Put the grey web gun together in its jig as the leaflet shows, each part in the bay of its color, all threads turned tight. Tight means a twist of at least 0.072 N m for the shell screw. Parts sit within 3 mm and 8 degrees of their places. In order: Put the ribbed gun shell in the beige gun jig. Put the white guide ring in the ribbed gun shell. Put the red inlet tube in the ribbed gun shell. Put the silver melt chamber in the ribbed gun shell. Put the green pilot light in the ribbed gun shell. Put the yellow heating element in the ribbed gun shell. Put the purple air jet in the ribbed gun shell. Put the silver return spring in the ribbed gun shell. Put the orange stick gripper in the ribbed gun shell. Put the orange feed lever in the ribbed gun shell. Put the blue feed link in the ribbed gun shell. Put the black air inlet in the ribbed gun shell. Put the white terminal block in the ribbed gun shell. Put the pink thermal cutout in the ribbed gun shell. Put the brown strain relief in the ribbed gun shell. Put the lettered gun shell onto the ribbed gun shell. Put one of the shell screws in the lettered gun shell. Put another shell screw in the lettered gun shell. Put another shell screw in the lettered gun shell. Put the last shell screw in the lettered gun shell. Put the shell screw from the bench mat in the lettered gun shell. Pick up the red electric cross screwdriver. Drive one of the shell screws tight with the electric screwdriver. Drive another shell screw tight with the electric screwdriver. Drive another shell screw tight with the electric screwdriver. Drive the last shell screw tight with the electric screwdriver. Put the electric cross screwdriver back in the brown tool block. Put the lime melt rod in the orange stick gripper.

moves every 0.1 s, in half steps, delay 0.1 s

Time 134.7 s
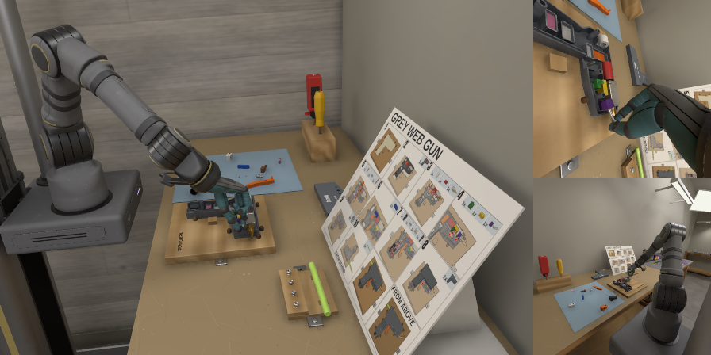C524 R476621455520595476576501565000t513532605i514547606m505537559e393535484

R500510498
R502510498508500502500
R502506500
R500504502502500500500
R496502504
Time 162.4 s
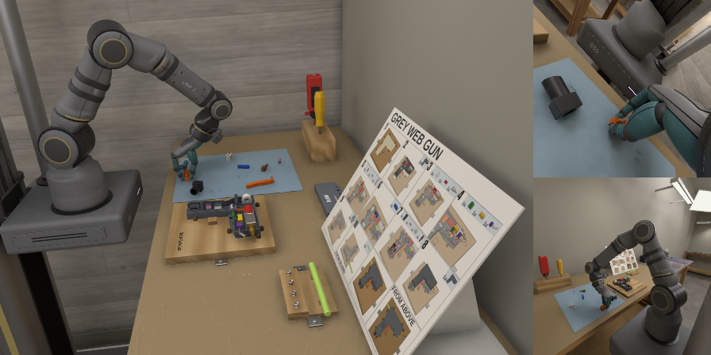C524 R433632541500600500401500487001t512529604i513549605m506537561e409537512

hold
hold
R500484498m500500497
R500470498
R500472498
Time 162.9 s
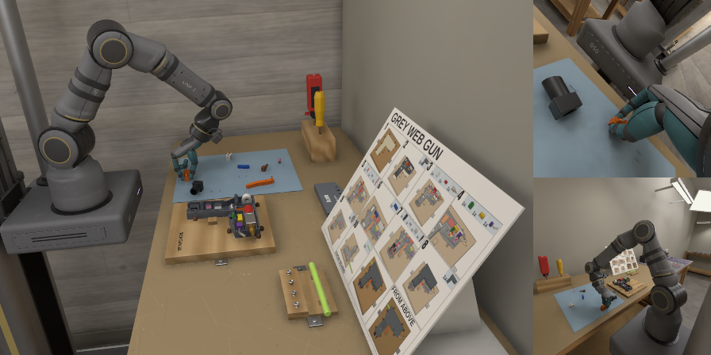C524 R433631540500600500401500487001t513529604i513549606m506537557e408537512

R500484500m500500498
R502494500
hold
Rm500501498
hold
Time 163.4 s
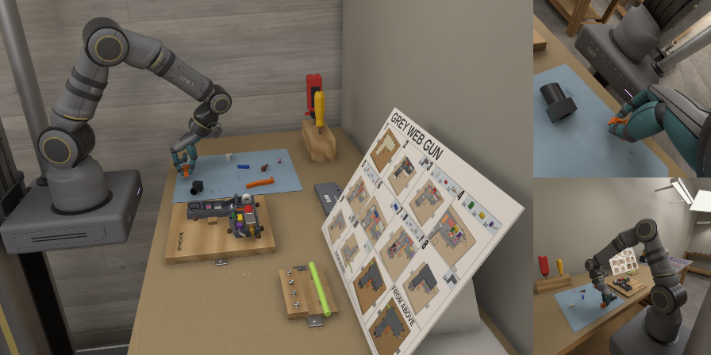C524 R434628541500600500401500487001t513529604i513549606m506537554e406536512

R500486498
R502460498
R512442486502512500500
R527436461504530500500
R548444431504556500500
R569452404506578498500
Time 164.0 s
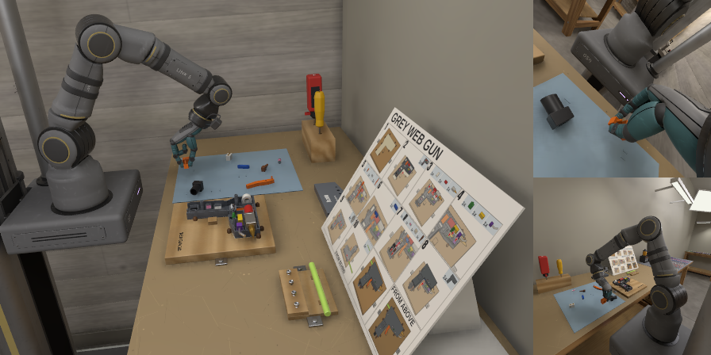C524 R435620539500600500400500493002t513529604i513549606m506538553e402534511

R583464386506594498500
R589474375508600496500
R588486373506604494500
R590498373506604492500
R588510373504604492500
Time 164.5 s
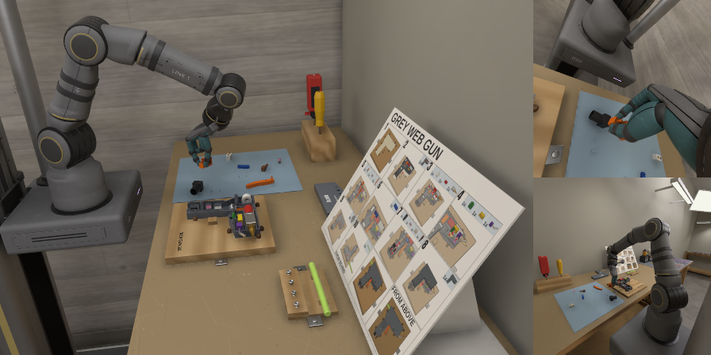C524 R451613516504600504416501554002t513529604i513549606m506538553e402534501

R591520375502604492500
R583528384502596492500
R573530398500584492500
R554534424500564494500
R533538455498538496500
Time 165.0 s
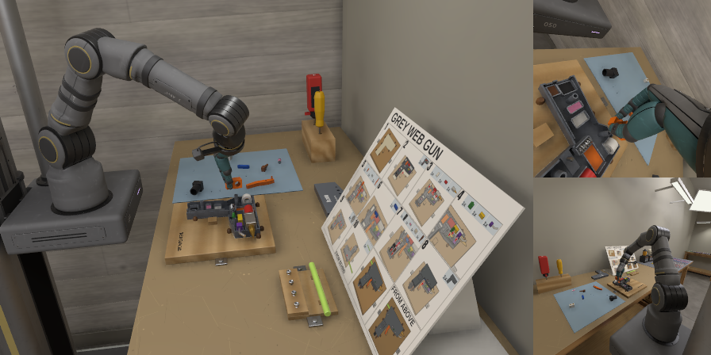C524 R469617491511599501473502596002t513529604i513549606m506538553e406539491

R515534482500518498500
R506522494
hold
hold
hold
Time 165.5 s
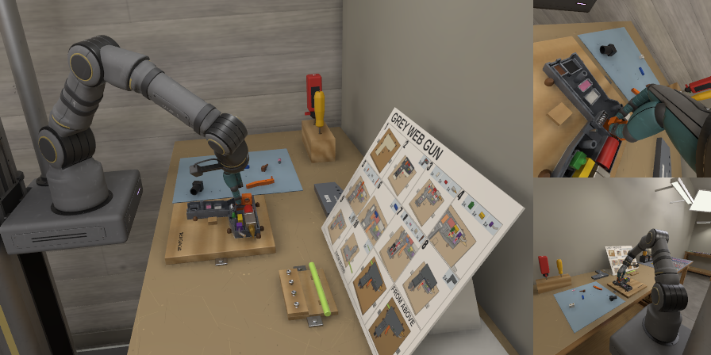C524 R473623485512599498490503599002t513529604i513549606m506538553e408542488

R500506502498500498500
R502510502
R502512502498498500500
R502510502
R500508502
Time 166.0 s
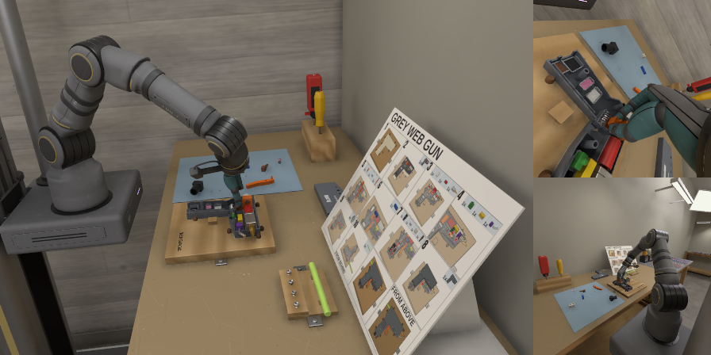C524 R474624485513599498489504599002t513529604i513549606m506538553e409542488

R500504500500500500500
R496502500
hold
R496500500
R498500500500500506500
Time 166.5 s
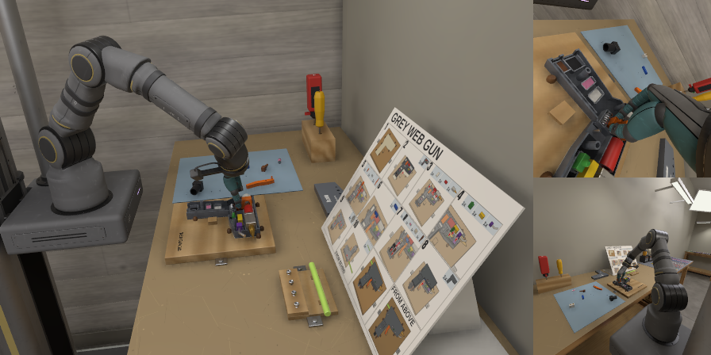C524 R473625485513599497489504599002t512529604i513549606m506538553e409542488

R502502500498500516500
R506502500493500526500
R506504504481502523500
R504504508468502511500
R502502510470500503500
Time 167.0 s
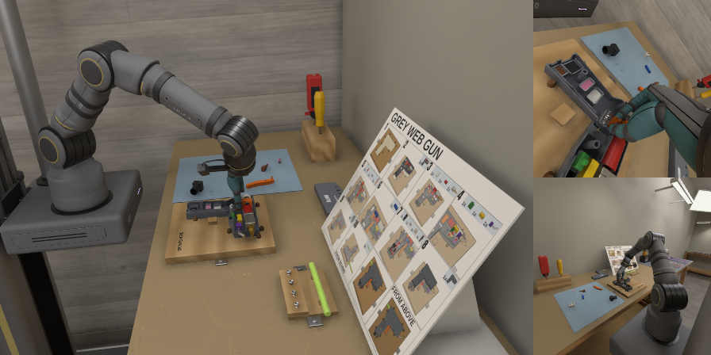C524 R473626485501600492489508599002t512529604i513549606m506538553e412545488

R502500506482500499500
R502502504
R500502506
R500502506502500500500
R500502504504500500500
